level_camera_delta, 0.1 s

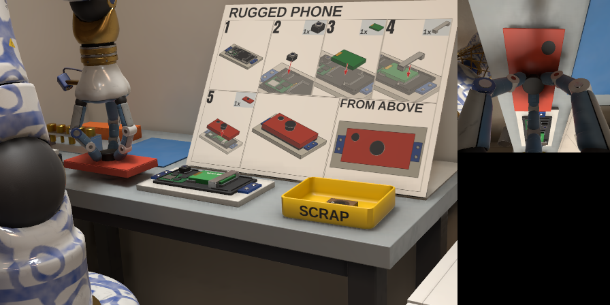R -217 286 1120, 0 100 -1, 90 0 43, 25, tips 0 -21 145, 17 10 146, -17 10 145. Camera 329, -1 26 97, 100 6 0

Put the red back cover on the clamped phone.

R501496500502500500485t500511495i486492493m514492493
